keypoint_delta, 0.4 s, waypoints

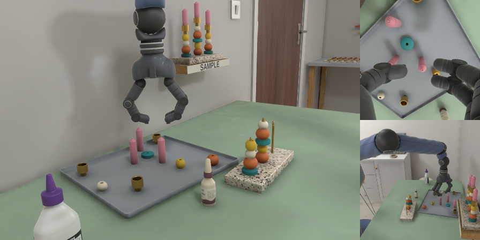R -69 230 808, 2 100 -1, 100 -2 3, 40, tips 0 -32 159, 15 30 160, -15 30 160. Base. Camera 343, -1 27 96, 100 4 0

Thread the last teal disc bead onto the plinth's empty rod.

R467566522502499501494501499t500500500i500500500m500500500 B500500500
